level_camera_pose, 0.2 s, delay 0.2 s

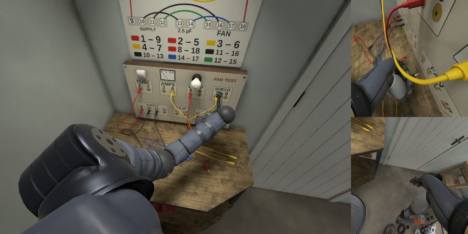R 361 568 -24, -7 99 -13, 68 14 72, 96, tips 15 -12 123, 21 106 124, 4 106 125, -13 107 122, -28 104 102. L 158 623 548, 31 85 42, 95 -27 -16, 1, tips 17 -35 106, 19 -57 108, 7 -45 64, -10 -43 56, -22 -41 52. Base. Head 49 46. Camera 728, 0 72 70, 100 0 0
R590642244493599487568514572096t500500500i500500500m500500500r500500500l500500500 L540656387531585542595473484001t500500500i500500500m500500500r500500500l500500500 B500500500 E500500

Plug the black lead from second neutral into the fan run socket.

L541660392531585542595473484000t502492496i501507496m500500499l501500500 E499500
